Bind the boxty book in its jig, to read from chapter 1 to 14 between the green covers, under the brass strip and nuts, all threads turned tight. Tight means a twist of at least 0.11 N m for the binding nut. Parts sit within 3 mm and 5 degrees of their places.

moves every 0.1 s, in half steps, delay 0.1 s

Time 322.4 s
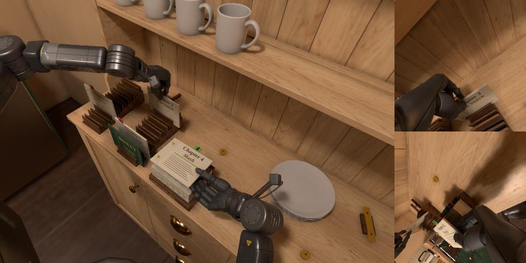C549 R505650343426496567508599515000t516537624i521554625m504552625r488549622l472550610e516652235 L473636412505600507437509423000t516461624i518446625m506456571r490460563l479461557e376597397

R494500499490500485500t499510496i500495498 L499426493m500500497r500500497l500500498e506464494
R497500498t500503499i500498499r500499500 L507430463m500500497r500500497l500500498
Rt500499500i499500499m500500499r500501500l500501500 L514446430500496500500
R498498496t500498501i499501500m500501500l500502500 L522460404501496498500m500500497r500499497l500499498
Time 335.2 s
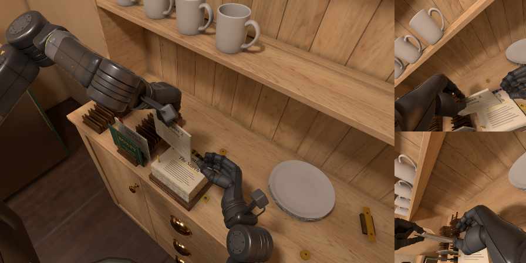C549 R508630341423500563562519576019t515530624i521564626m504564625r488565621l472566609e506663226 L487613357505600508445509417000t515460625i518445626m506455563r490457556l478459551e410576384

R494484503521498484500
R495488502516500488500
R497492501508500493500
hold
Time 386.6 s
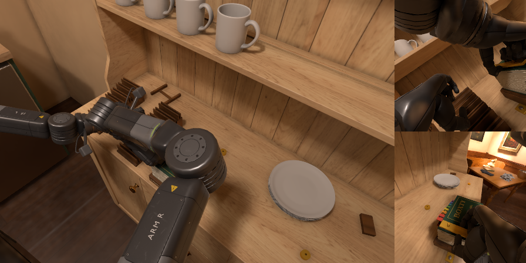C549 R480654363527590533578499438010t519529607i518563608m506545563r490543556l478542551e502593314 L455652389555577533435564460020t517478606i517428608m506457575r490460566l479461560e335620366

Rt498494500m500498507r500498506l500499504
Rt499497499m500499507r500499504l501499504
Ri500503500m500500505l501499506
Rr500500506
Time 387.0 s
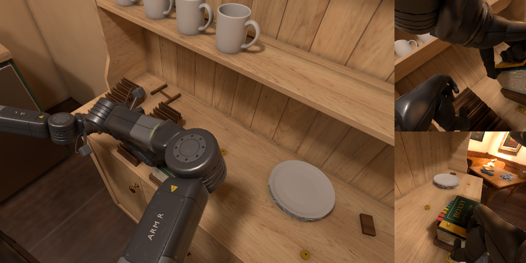C549 R480654362527590533578499438020t517522607i517571608m506543571r490541560l478540555e502593314 L455652389555576533435564460020t517478606i517428608m506457575r490460566l479461560e335620366

Rm500501502r500499507l501499504
Ri500499500r500500507l500500502
Rr500500505
R504500500m500500501r500501504
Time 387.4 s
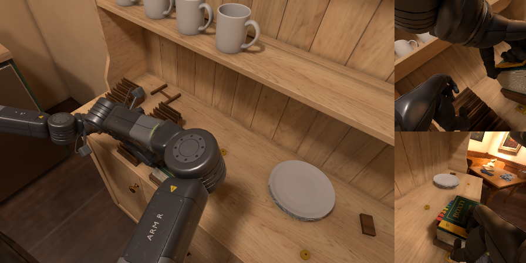C549 R479654362527590533578499438021t517522606i517573608m506544574r490540565l479539559e502593314 L455652389555576533435564460020t517478606i517428608m506457575r490460566l479461560e335620366

Rr500501504
hold
R505496498
R505480498m499500500
R508460498i500501500e498466495 Le498502499
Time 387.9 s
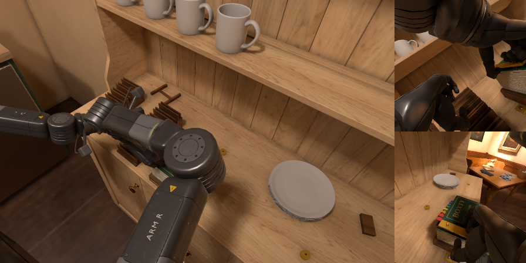C549 R479653362527591533578499438021t517522606i517571608m506544575r490540568l478539559e502593314 L455652389555576533435564460020t517478606i517428608m506457575r490460566l479461560e335620366

R523452488498494499500r501500500e512446484
R539458472496488500500r500500498e528434470
R565474454492480502500m501500500e548424451
R585488443489474503500r500500497e560420435
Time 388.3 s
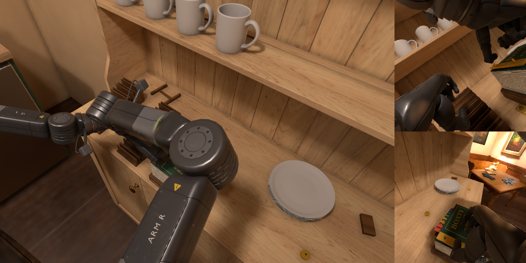C549 R487645358524591532583498444021t517522606i517572608m506544575r490541568l478539559e508579307 L455652389555576533435564460020t517478606i517428608m506457575r490460566l479461560e335620366

R597496435487472502500e573438424
R597496435486470501500e580464419
R598498436486470501500e585480410
R597496438487470502500
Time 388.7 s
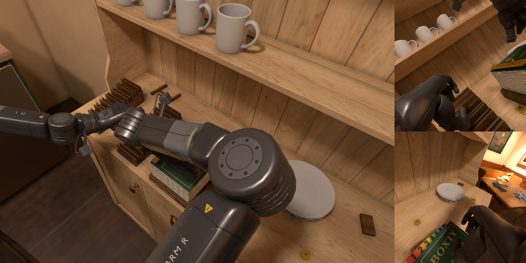C549 R507645345517595528593494464021t517522606i517572608m506544575r490541566l478539559e524570290 L455652389555577533435564460020t517478606i517428608m506457575r490460566l479461560e335621366

R596496437487472502500
R597496435486472501500e575508388
R597498435487472499500e569520383
R596498437488470500500e557520376
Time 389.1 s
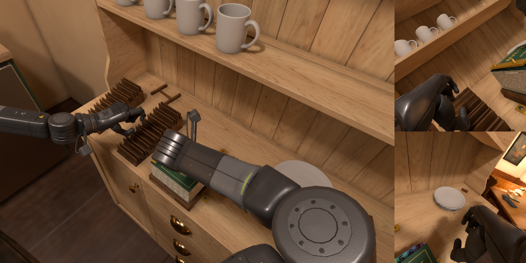C549 R527644331510597522599493484021t517522606i517572608m506544575r490541566l478539559e540571267 L455652389555576533435564460020t517478606i517428608m506457575r490460566l479461560e335620365

R595500439488470500500e551534370
R593504438487470502500e543554368
R595516439486472501500e536574371
R592526439488472500500e521580381
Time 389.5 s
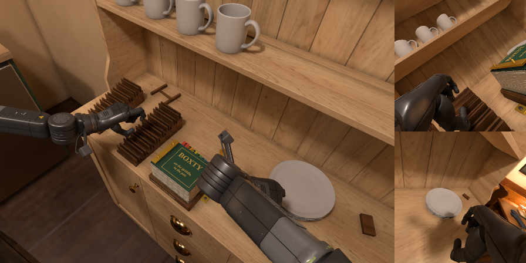C549 R546646319504599514600495506021t517522606i517572608m506544575r490541566l478539559e549581239 L455652389555577533435564460020t517478606i517428608m506457575r490460566l479461560e335621366

R587538444488472500500e510580393
R583550446488474500500e500572406
R576562451489476499500
R572570454491478500500
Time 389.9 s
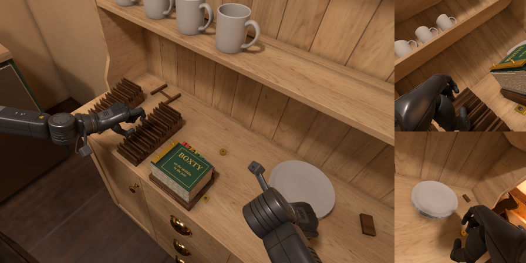C549 R564656307502600507597497526021t517522606i517572608m506544575r490541566l478539559e550596219 L455652389555576533435564460020t517478606i517428608m506457575r490460566l479461560e335620365

R566572457491480500500
R562568459493480501500
R547552469496484500500
R530536480496490500500
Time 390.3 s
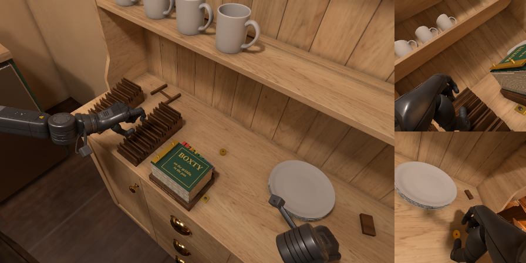C549 R577670299500600502592499539021t517522606i517572608m506544575r490541566l478539559e548602211 L456652389555577533435564460020t517478606i517428608m506457575r490460566l479461560e335620365

R514516492
R504504498
hold
hold
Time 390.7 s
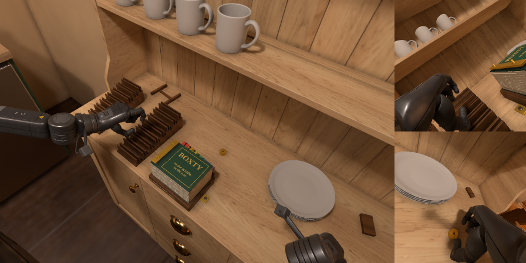C549 R579673297501600500591499541021t517522606i517572608m506544575r490541566l478539559e548602211 L456652389555577533435564460020t517478606i517428608m506457575r490460566l479461560e335620365

hold
hold
R498496503
R497496505
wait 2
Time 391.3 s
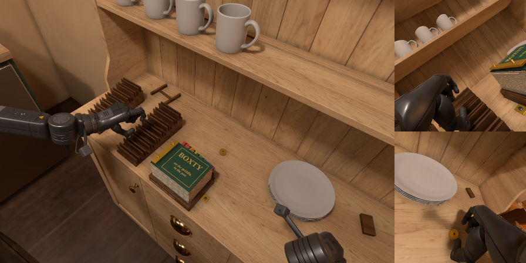C549 R579673298501600500591499541021t517522606i517572608m506544575r490541566l478539559e548602211 L456652389555577533435564460020t517478606i517428608m506457575r490460566l479461560e335620365

R498498499
hold
L502498497499502502500t500495500i500505500
L509496492499506506500
L519494483497512514500i501505500
L528492475494518522500t500498500i500505500
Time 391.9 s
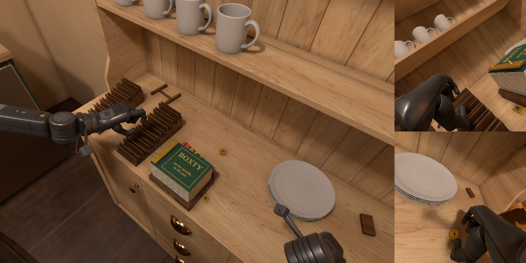C549 R578673298501600500591499541021t517522606i517572608m506544575r490541566l478539559e548602211 L457652387553579530430561462014t517474606i517433608m506457575r490460566l479461560e337618367

L542488462491524532500i500505500
L554486450488532541500t500498500i500505500
L560484442487536548500t500497500i500505500
L556484446488534546500t500496500i500505500e610370516
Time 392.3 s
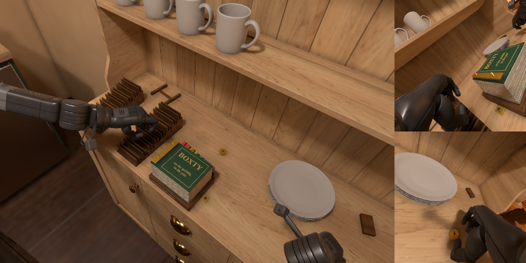C549 R578673298501600500591499540021t517522606i517572608m506544575r490541566l478539559e548602211 L466650378537591517412540474009t517472606i518438608m506457575r490460566l479461560e347606373

L551484451488530541500t500496500i500505500e609378502
L546486455490528538500t500496500i500503500e608408492
L543488457491526532500t500497500e593444490
L530500467491520525500t500497500
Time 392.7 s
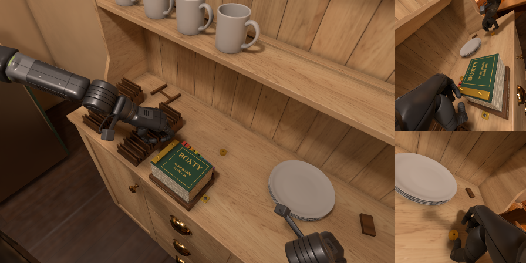C549 R579673298501600500591499540021t517522606i517572608m506544575r490541566l478539559e548602211 L477648367508600504401509495002t517467607i518443608m506457575r490460566l479461560e374580374

L520504477493514517500t500497500
L510512487497508510500t500500499i500502499
R497498501 L504518493t501498498i501504498m500500498r500500498l500500499
R497512501 L500520496499500502500t500501500i500501500m500500499r500500499l500500499
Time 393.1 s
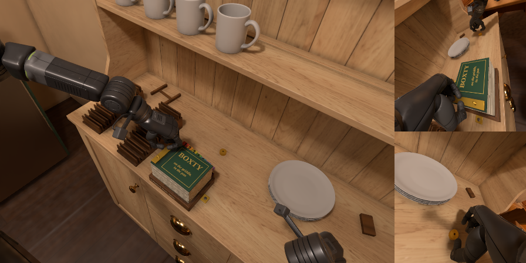C549 R579673298501600500591499541021t517522606i517572608m506544575r490541566l478539559e548602211 L480651363500600500400500501000t517465606i519444607m507457574r490460566l479461560e381581374

R497526498 L497520498t501497499i501502499r500500499
R497532498499498502500 L498512499t500499501i500498501m500500501r500500501l500500501
R497530501e502510508 Lt500499500i500499501
R499518502 Lt500498500i500501500m500500498r500500498l500500499
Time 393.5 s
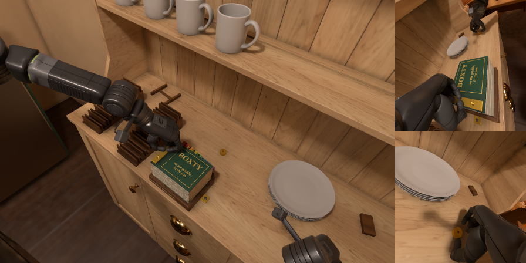C549 R578679298500600500591500541021t517522606i517572608m506544575r490541566l478539559e548603213 L480652363500600500400500501000t518463605i520446606m507457574r490460566l478461560e382582374

R499506502 L496510500t500496499i500504499m500500497r500500497l501500497
Lt501496499m500500497
Li500502500m500500497r500500497l501499497
Lt501500501i500499501m500500497r500500497
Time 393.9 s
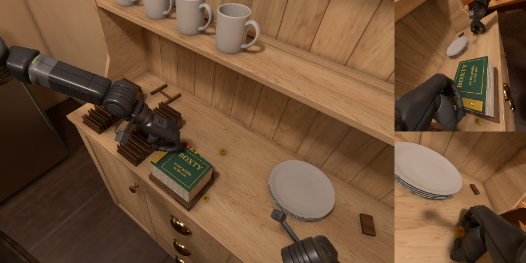C549 R579680298500600500591500541021t517522606i517572608m506544575r490541566l478539559e549604213 L481653363500600500400500501000t518460603i520448605m507457571r490460563l479461557e382582374

R497498501 Lt500501502m500500497l500500498
R497500501 Lt500502502i499498502m500500497r500499497l500500498
Li499498502m500499498r500499498l500499498
R498500499t500503500i500497500 Lt500503502i499497502m500499500r500499500l500499500
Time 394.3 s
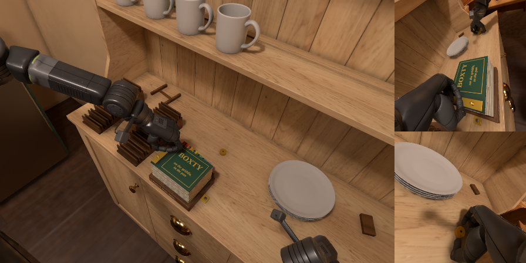C549 R578680298500600500591500541021t517522606i517572608m506544575r490541566l478539559e549604214 L480653363500600500400500501000t518460603i519448605m507456567r490459559l479460554e382582374

Rt500505500i500495500 Lm500500502r500500502l500500502
Ri500495500 Lm500500503r500500503
Ri501495500
Ri501495500 Lt500502502i499499502
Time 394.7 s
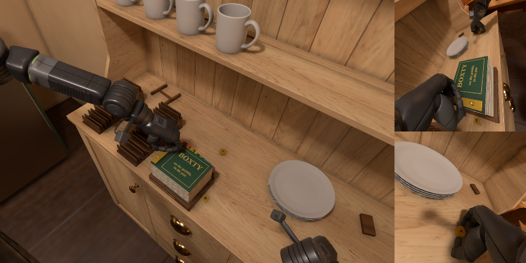C549 R578681298500600500591500541014t517526606i517567608m507544575r490541566l478539559e549604213 L480653363500600500400500501000t517460603i519447605m507456569r490459562l478460556e382582374

Rt500501500i501495500 Lm500500499r500500499l501500499
Rt500502500i500495500 Lt500501502r500499498
Rt501504500i500499500 Lm500500498
R497500501t500501499i500498499m500500499 Lt500502502
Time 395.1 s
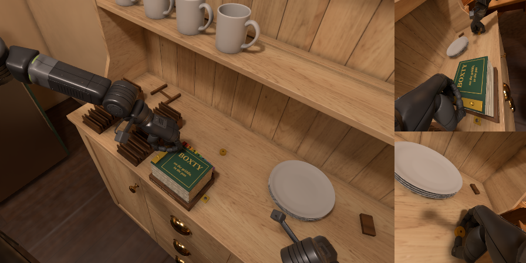C549 R578681298500600500591500541011t517528607i518563608m507544575r490541566l478539559e549604213 L480653363500600500400500501000t517460604i519447605m507456568r490459561l479460555e382582374

Rt500503498i501496497m500500497r500500498l501500498
Rt500504498i501493497r500500497 Li499498502m500500501
R499500502i501494497m500500497l501501497 Lt500503502r500501501l500500501
Rt500505498i501493497m500500497r500500497 Lm499500502r500501502
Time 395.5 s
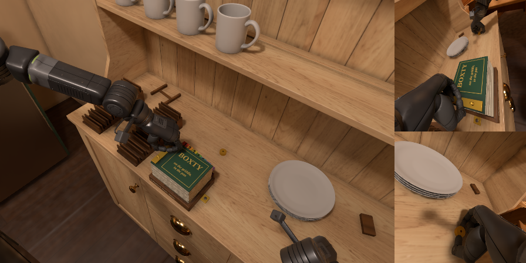C549 R578681298500600500591500541009t518529606i518563608m507544572r490541563l479540557e549604214 L480653363500600500400500501000t517460604i519447605m507456568r490459561l479460555e382582374

Rm500500497r500500497l500500498 Li499497502m499500502l500500502
Rm500500497l500500498
Rm500500497r500500497l500500498 Lm500500502r500500501
Lt500502502i499498502m500500501
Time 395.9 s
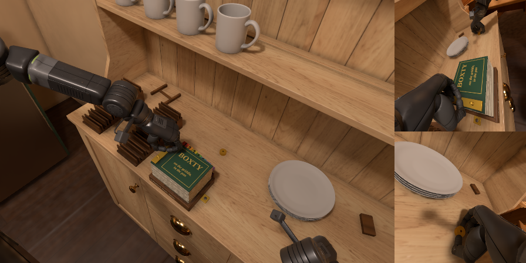C549 R578681298500600500591500541009t518529606i518563608m507544567r491540560l479540554e549604214 L480653363500600500400500501000t517460604i519446605m506456571r490459563l479460557e382582374

Rm500500497r499500497l500501498 Li499499502m500500499r500500499l500500499
Li500499502
Rm500500497r500501498l500501498 Lm500500498r499499498l500500498
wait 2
Rm500501499r500501499 L497508501
L497506501
L496506502i499498502l501500501
Rr499501499 L498506503m500500501r500500501
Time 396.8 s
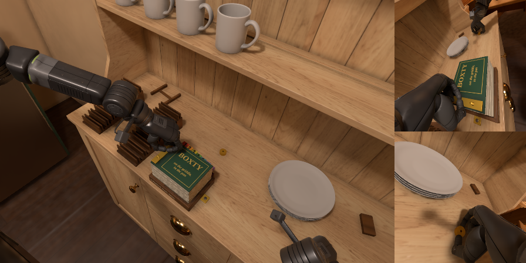C549 R578681298500600500591500541010t518529606i518563608m507545563r490542556l478541551e549604214 L480652363500600500400500501000t518461604i520447605m506456569r490459561l478460555e382582374

L496504502t500502502
L496504500m500500502r500501502l500501501
L495500497i500497501m500500505r500502504l500501504
R498498499 L498498499m500501504l500501503
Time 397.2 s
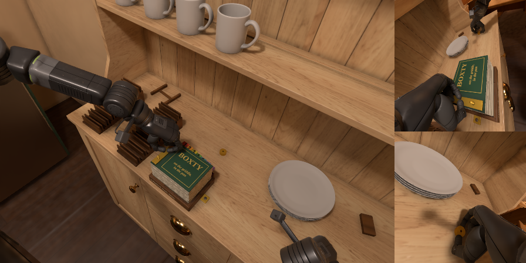C549 R578681298500600500591500541010t518529606i518563608m507545563r490543556l478542551e549604214 L480653363499600500400499501000t518462606i519445607m506456570r490459562l479460556e382583374

Lm500500502r500500502
Li499498502m500500501r500499501l500500501
hold
hold
R497496501 L497496501
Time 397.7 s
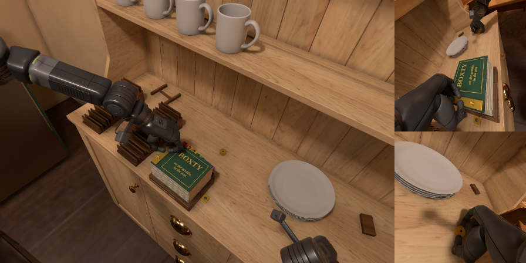C549 R578681298500600500591500541010t518529606i518563608m507545563r490543556l478542551e549604213 L480653363499600500400499501000t518463606i518443608m506457574r490460566l478461560e382583374

R497488501 L497482501
R497474501 L496468502501498498500t500503500i499496500
R497458501 L483468513503492490500t500509502i499492499
R491446504 L470480524506486481500t499513501i498487499
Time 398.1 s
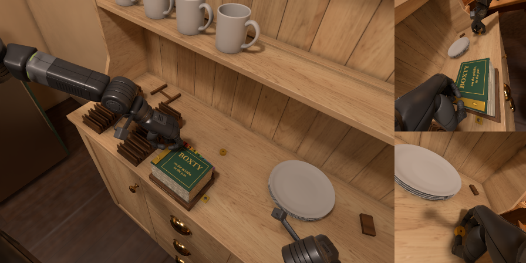C549 R579677298500600500591500541010t518529606i518563608m507545563r490543556l478542551e548604212 L480649364502600501400502499003t518466606i518439608m506457574r490460566l478461560e379581374

R475436516500494500500t498504498 L454496536508478470500t499510499
R460430530500490500500 L446508543508474465500t499507500i499494500
R449430538500488500500 L442512545508470461500t500504500e389594509
R446430538500490500500 L443512548510468458500t500502500e383636500
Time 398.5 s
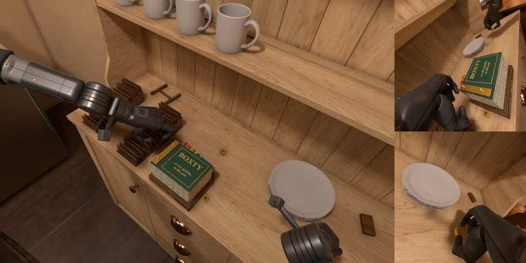C549 R572663303500600500589500546009t517530606i518563608m507545563r490543556l478542551e548602213 L471649373524597509405526482019t517477607i517429608m506457574r490460566l478461560e360589375

R442428541500488500500 L440514553513466457500
R437426547500486500500 L439512555513466457500
R430436550500484500500 L446512547513470461500
R425442556500484500500 L457510540511476469500
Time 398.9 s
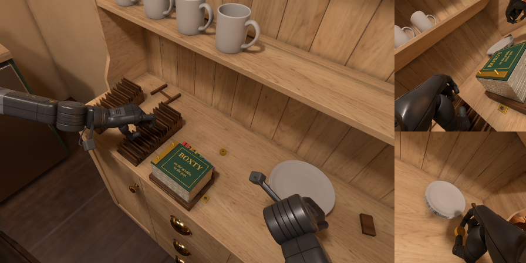C549 R559649313500600500584500555009t517530606i518563608m507545563r490543556l478542551e550596220 L460651384547585525423553465019t517477606i517429608m506457574r490460566l478461560e340613370

R420454560500482500500 L471508527508482477500
R418468564500482500500 L479506520504488484500
R415480565500480500500e500464578 L489502512503492490500
R412490565500480500500 L494500506
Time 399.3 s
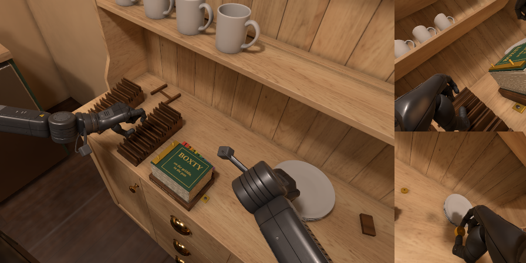C549 R544642324500600500577500564009t517530606i518563608m507545563r490543556l478542551e551591231 L455652389554577532433563461019t517477606i517429608m506457574r490460566l478461560e335621366

R412496565500480500500
R411498564500480500500
R412498563500480500500
R412500565502482501500e478480587
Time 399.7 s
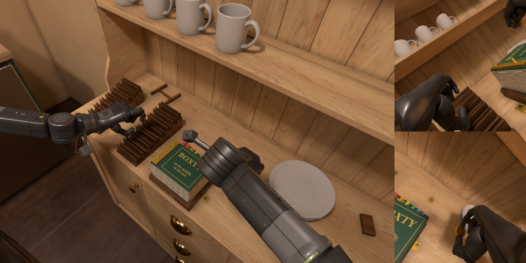C549 R524642339501600500566500575009t517530606i518563608m507545563r490543556l478542551e549585253 L455652389555577533434564460019t517477606i517429608m506457574r490460566l478461560e334622365

R413502564502482501500e471480587
R412504563500480500500
R413506564500480500500
R413508564502480501500
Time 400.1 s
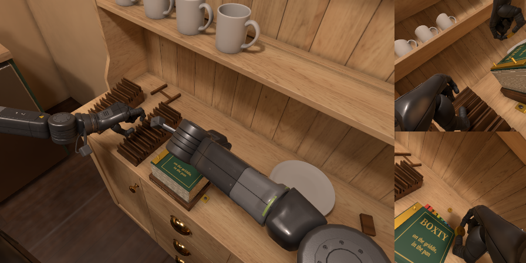C549 R506643353501600500555500584009t517530606i518563608m507545563r490543556l478542551e542582272 L455653389555577533434564460019t517477606i517429608m506457574r490460566l478461560e334622365

R414512562502480501500
R418514559500482500500
R430512550500484500500
R448508535502488501500
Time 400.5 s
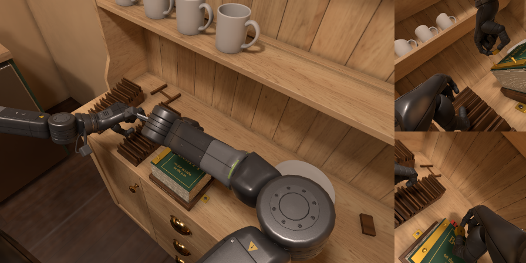C549 R489646366501600499543500590009t517530606i518563608m507545563r490543556l478542551e533583288 L455653389555577533434564460019t517477606i517429608m506457574r490460566l478461560e334622365

R471504518
R490500506502498501500
hold
hold
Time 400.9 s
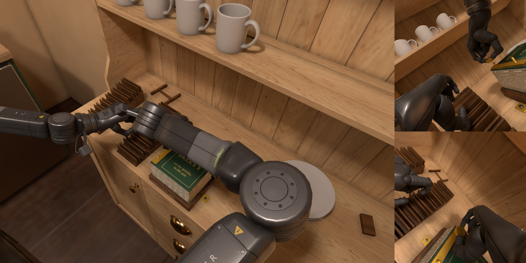C549 R485647369500600500541500591009t517530606i518563608m507545563r490543556l478542551e531584291 L455653389555577533434564460019t517477606i517429608m506457574r490460566l478461560e334622365

hold
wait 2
R503498495 L503496495
hold
R503498495
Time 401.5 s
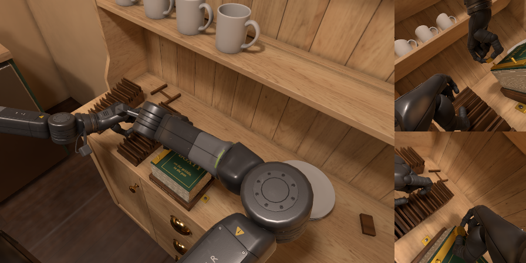C549 R485647369500600500541500591009t517530606i518563608m507545563r490543556l478542551e531584290 L455652389555577533434564460019t517477606i517429608m506457574r490460566l478461560e334622365

hold
L501498498
hold
R499504497
R499508497i502491496
hold
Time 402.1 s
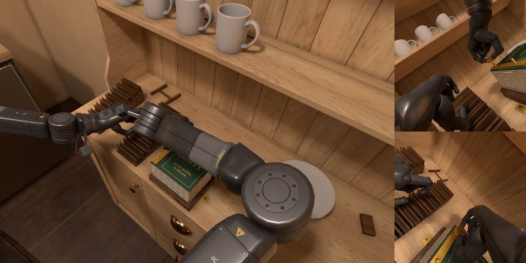C549 R485648369500600500541500591009t517530606i518563608m507545563r490543556l478542551e531585291 L455652389555577533434564460019t517477606i517429608m506457574r490460566l478461560e335622366

R502500497
R502502497
R502506497
R499506497
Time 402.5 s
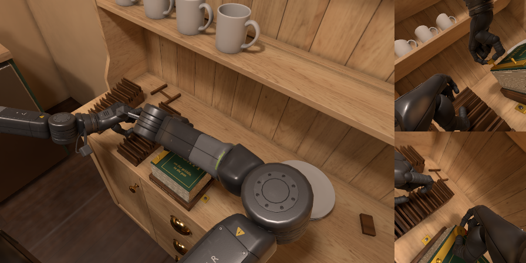C549 R485648369500600500541500591009t517530606i518563608m507545563r490543556l478542551e531585291 L455652389555577533434564460019t517477606i517429608m506457574r490460566l478461560e335622365

R499506497
hold
hold
hold
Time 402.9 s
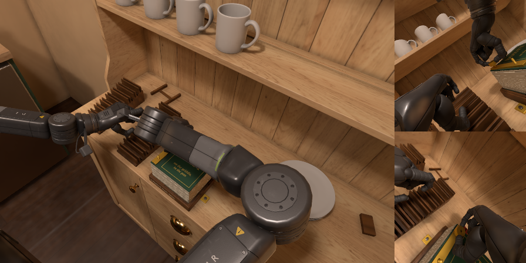C549 R485650369500600500541500591009t517530606i518563609m507545563r490543556l478542551e531586291 L455652389555577533434564460019t517477606i517429608m506457574r490460566l478461560e335622365

R499502497
R499508497t500503499i501493497
Rt500501500i500498499
Rt500499500i500501500
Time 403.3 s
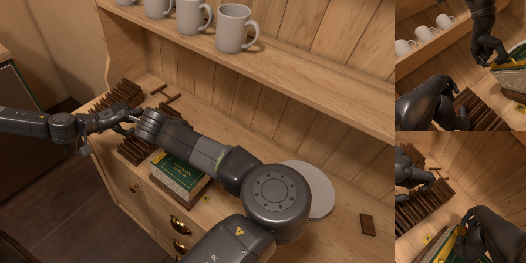C549 R485651369500600500541500591009t516530607i518563609m507545563r490543556l478542551e531586291 L455652389555577533434564460019t517477606i517429608m506457574r490460566l478461560e335622365

Rt500498500
Ri500502500
R502498497t500497500i500502500
Rt499495499i499507499m500500502r500499501l500499501
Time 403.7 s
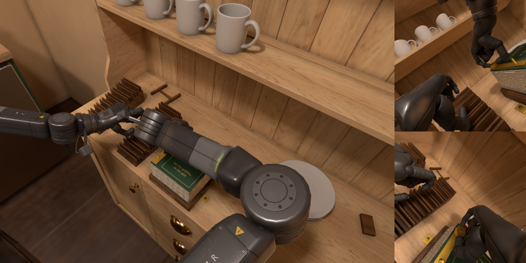C549 R485652369500600500541500591012t516528607i518565609m507545563r490543556l478542551e531586291 L455652389555577533434564460019t517477606i517429608m506457574r490460566l478461560e335622365

Rt500495500m500499506r500497503l500499504
Rr500498506l500499503
Rm500500506r500499504l501498504
Rm500500506r500500503l501498503
